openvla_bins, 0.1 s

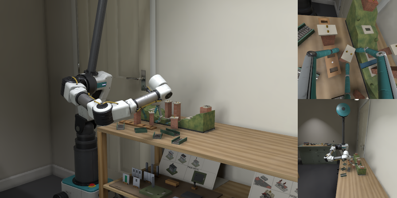R 21 106 2331, -9 65 75, 99 -3 15, 64, tips 0 -39 200, 33 20 199, -33 19 200. Camera 1390, 0 -98 -18

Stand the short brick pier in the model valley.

128 128 128 128 128 128 83 128 133 128 125 126 129 132 126 128
